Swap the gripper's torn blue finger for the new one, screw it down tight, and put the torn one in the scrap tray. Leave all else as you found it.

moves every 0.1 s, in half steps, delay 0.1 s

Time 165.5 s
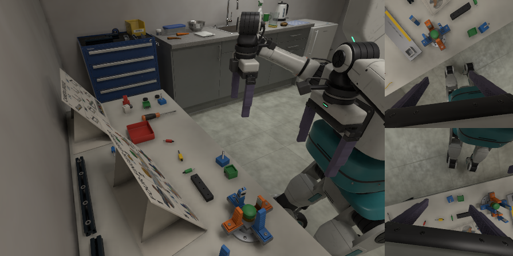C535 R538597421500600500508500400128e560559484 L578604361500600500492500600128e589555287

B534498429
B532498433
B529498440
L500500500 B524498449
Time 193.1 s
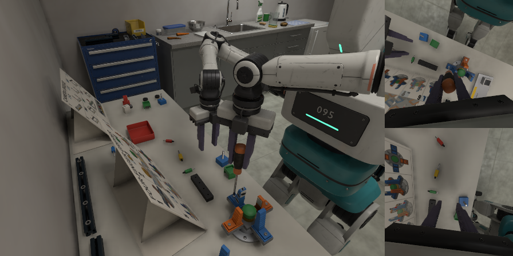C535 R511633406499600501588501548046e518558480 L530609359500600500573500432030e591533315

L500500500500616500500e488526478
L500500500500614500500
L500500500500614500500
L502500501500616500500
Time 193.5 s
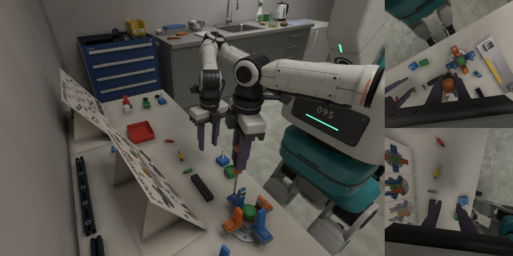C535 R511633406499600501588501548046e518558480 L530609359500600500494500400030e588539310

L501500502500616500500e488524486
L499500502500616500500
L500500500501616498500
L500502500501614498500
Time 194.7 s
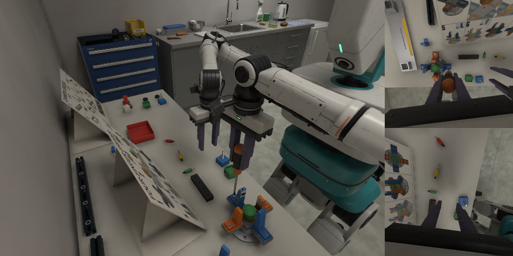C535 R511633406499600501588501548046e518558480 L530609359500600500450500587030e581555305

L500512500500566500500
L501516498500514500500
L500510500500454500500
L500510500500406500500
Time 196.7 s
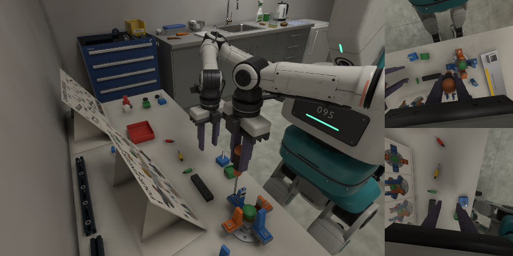C535 R512633406499600501588501548046e518558480 L530611358500600500552500415030e588538312

L498508501499382502500e514470529
L498508499500382500500e514472529
L498508499499382502500
L500508500499390502500
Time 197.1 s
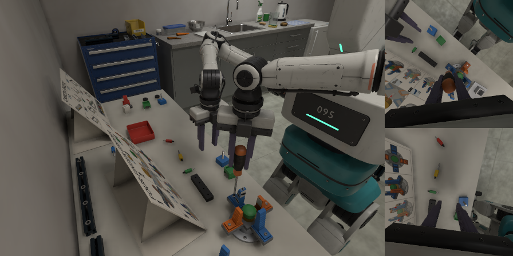C535 R512633406499600501588501548046e518558480 L530610358500600500600500498030e593529320

L500508500499432502500
L498508499500476500500
L498508499500494500500
hold
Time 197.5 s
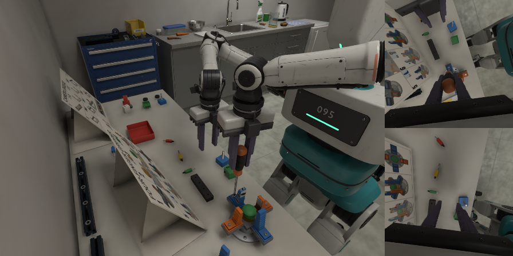C535 R512633406499600501588501548046e518558480 L530610359500600500596500528030e594527322

hold
L498498499
L498490499500508500500
L499488502500548500500
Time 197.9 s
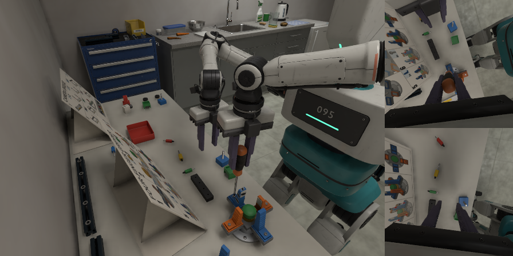C535 R511633406499600501588501548046e518558480 L530610358500600500597500525030e594527322

L501494502500592500500
L500498500500612500500
L498500499500614500500
L500500500500614500500
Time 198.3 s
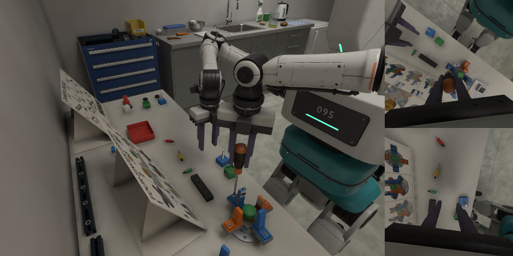C535 R511633406499600501588501548046e518558480 L530609359500600500586500450030e591533316

L500500500500616500500e490524476
L500500500500616500500
L500500500500614500500
L500500500502614501500
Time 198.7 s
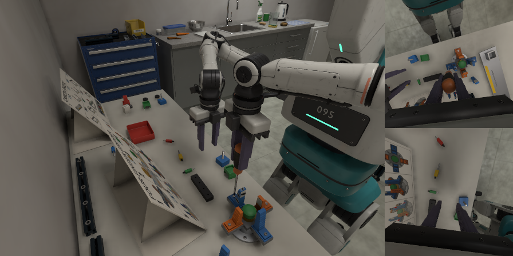C535 R511633406499600501588501548046e518558480 L530609359500600500526500403030e589537312

L500500500502616501500
L500500500500616500500e489524488
L500500500498616499500
L500500500500616500500
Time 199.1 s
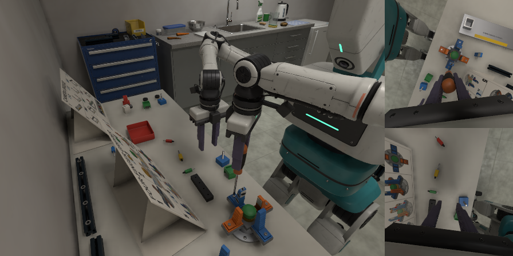C535 R511633406499600501588501548046e518558480 L530609359500600500433500426030e585545308

L500500500500614500500
L500500500500614500500
L500500500500616500500e491520495
L500500500500616500500
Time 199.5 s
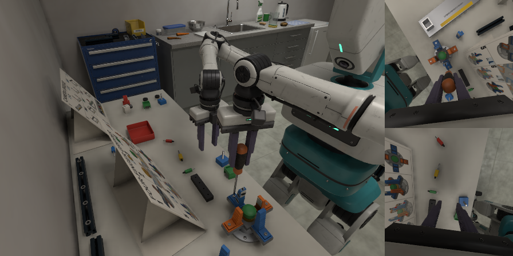C535 R511633406499600501588501548046e518558480 L530609359500600500400500494030e583549306

L500500500500616500500
L500500500498616499500
L500500500498616499500
L499502502500616500500
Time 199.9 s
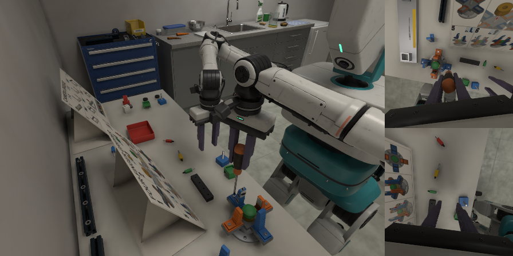C535 R511633406499600501588501548046e518558480 L530609359500600500441500581030e581556305

L500504500500606500500e497512497
L500510500500566500500
L500514500500514500500
L500512500500454500500
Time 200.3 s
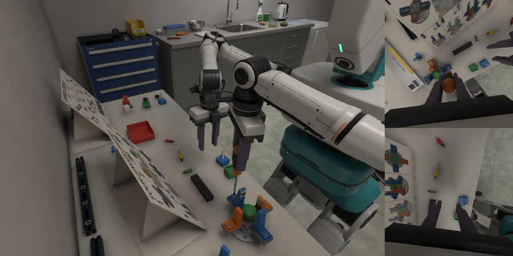C535 R512633406499600501588501548046e518558480 L530610359500600500486500599030e580558304

L500510500500408500500
L500508500500388500500
L500508500500382500500
L500508500500382500500
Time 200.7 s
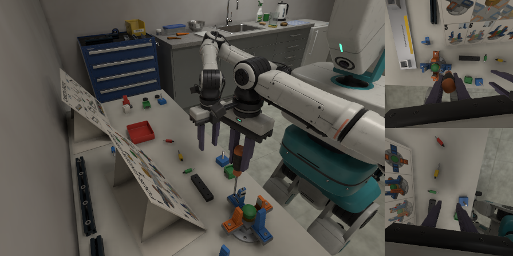C535 R512633406499600501588501548046e518558480 L530610359500600500428500570030e581556305

L500508500502382501500
L500508500502382501500e512474503
L499508502502382501500
L499508502500382500500
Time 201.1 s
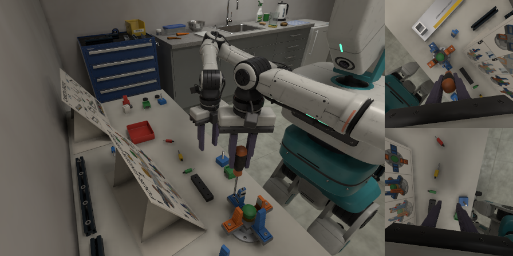C535 R512633406499600501588501548046e518558480 L530610358500600500401500488030e583551305

L499508502500382500500
L499508502502382501500
L499508502502382501500
L498508501502382501500e514472510
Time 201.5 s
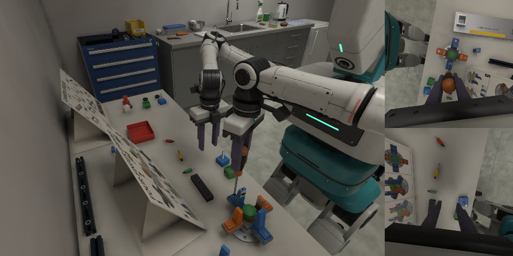C535 R512633406499600501588501548046e518558480 L530610358500600500457500410030e585545308

L498508501500382500500
L499508502499382502500
L499508502499382502500
L498508501499382502500
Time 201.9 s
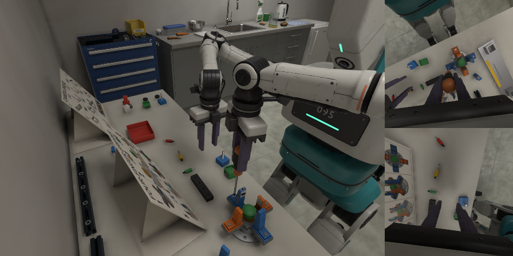C535 R512633406499600501588501548046e518558480 L530610359500600500543500410030e588538311

L498508501500382500500e516470524
L498508499499382502500e517468526
L500508500499382502500e517470528
L498508499499382502500e516470530
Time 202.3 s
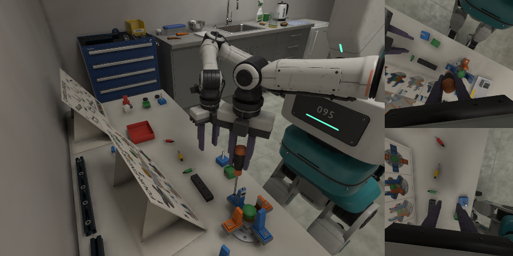C535 R512633406499600501588501548046e518558480 L530610359500600500594500465030e591533315

L498508501500390500500e514474531
L498508501500432500500
L499508502499474502500
L500508500499494502500
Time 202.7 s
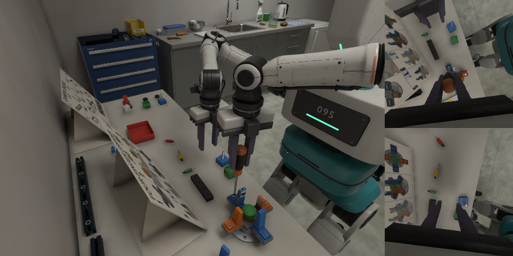C535 R512633406499600501588501548046e518558480 L530610359500600500596500527030e593528321

hold
L498506499
L498498499
L498490499500508500500
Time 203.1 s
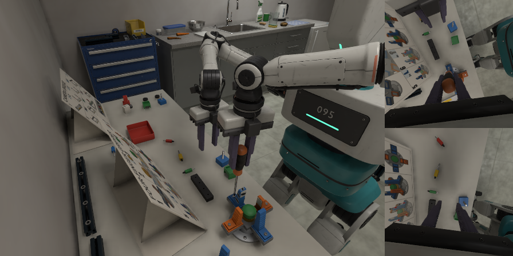C535 R512633406499600501588501548046e518558480 L530610359500600500596500528030e594528321

L500488500500548500500
L502494501500592500500
L500498500500612500500
L498500499500614500500
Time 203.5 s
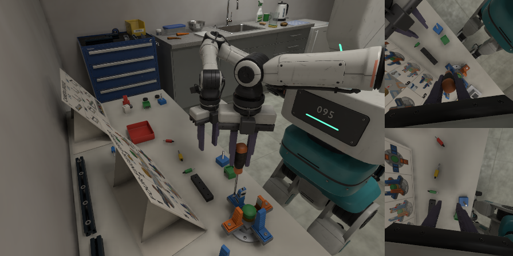C535 R511633406499600501588501548046e518558480 L530609359500600500595500470030e591532316

L500500500500614500500
L500500500500616500500
L500500500500616500500e489524480
L500500500500614500500
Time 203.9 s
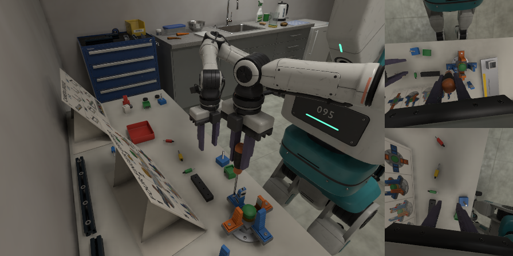C535 R511633406499600501588501548046e518558480 L530609359500600500547500412030e589537312

L500500500500616500500
L500500500500616500500
L500500500500614500500
L500500500500616500500e491524489
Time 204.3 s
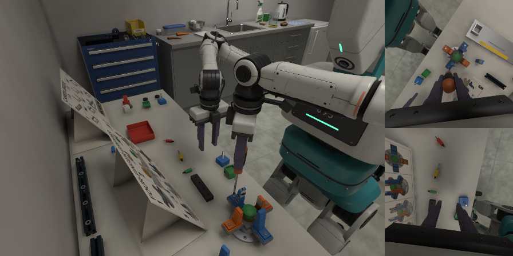C535 R511633406499600501588501548046e518558480 L530609359500600500451500413030e585544308

L499500498500616500500
L498500499500616500500
L500500500500616500500
L500500500498614499500
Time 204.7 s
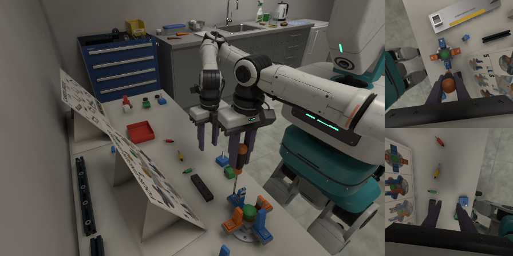C535 R511633406499600501588501548046e518558480 L530609359499600500404500472030e584549306

L500500500498614499500e492518498
L499500502501616498500
L499500502501616498500
L500502500500616500500
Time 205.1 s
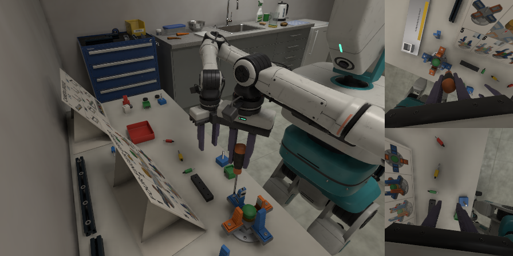C535 R511633406499600501588501548046e518558480 L530609359500600500418500557030e581554305

L500502500499616502500
L500504500499608502500
L500510500498566499500
L500516500498514499500e500502500
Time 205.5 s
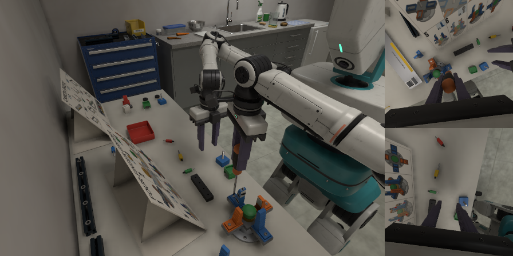C535 R511633406499600501588501548046e518558480 L530610359499600500485500599030e580559304

L500512500500454500500e504490499
L500510500500406500500
L500508500500386500500
L500508500500384500500
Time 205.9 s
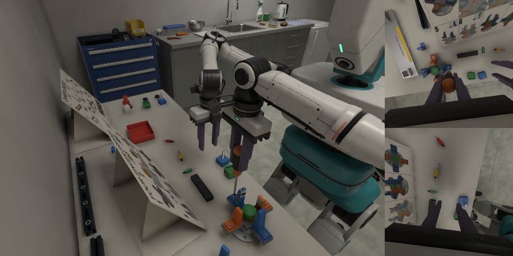C535 R512633406499600501588501548046e518558480 L530610359500600499436500577030e580556305

L500508500502382501500
L500508500502382501500
L500508500502382501500e510478501
L499508502502382501500e512474503
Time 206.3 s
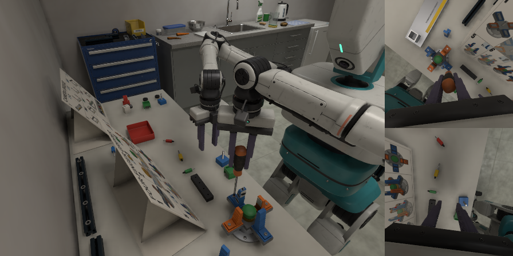C535 R512633406499600501588501548046e518558480 L530610358500600499400500510030e582554305

L499508502502382501500
L499508502502382501500
L499508502502382501500
L499508502501382502500
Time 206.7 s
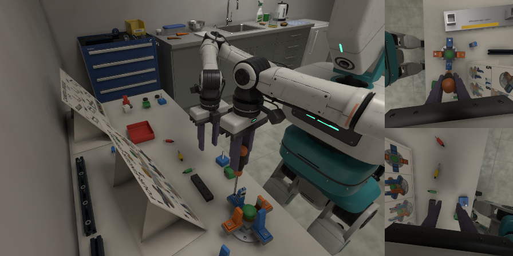C535 R512633406499600501588501548046e518558480 L530610358500600499430500429030e584548307

L499508502501382502500e514472508
L498508501501382502500e515468513
L498508501500382500500
L498508501500382500500
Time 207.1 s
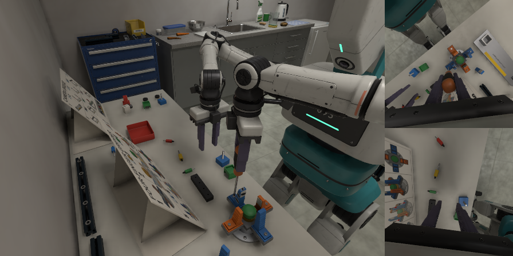C535 R512633406499600501588501548046e518558480 L530610358500600500511500401030e587542309

L499508502499382502500
L499508502499382502500
L498508501499382502500
L498508501500382500500e517468528
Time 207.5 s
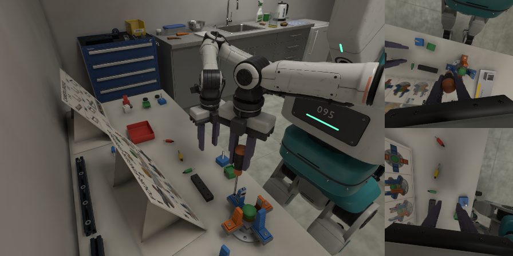C535 R512633406499600501588501548046e518558480 L530610359500600500584500446030e589536313

L498508499500382500500
L498508499499390502500
L498508499499432502500
L498508499498476499500
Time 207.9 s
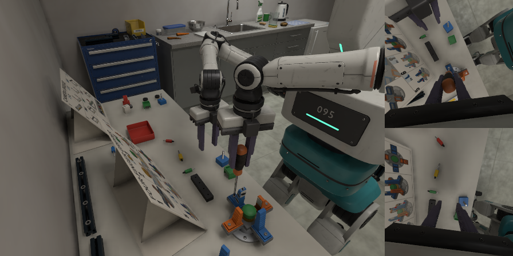C535 R512633406499600501588501548046e518558480 L530610359500600500597500523030e592530319

hold
hold
L500498500499498502500
L500488500499506502500
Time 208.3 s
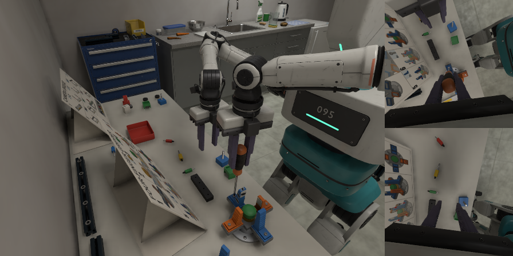C535 R511633406499600501588501548046e518558480 L530610359500600500596500528030e593529320

L500488500500548500500
L500494500500592500500
L500500500500612500500
L502500501500616500500
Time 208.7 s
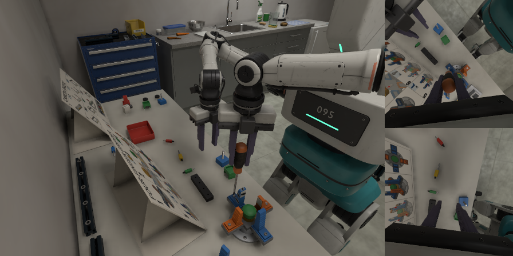C535 R511633406499600501588501548046e518558480 L530609359500600500598500481030e592531317

L502500499500614500500
L501500498500614500500e487526480
L500500500500616500500
L500500500500616500500
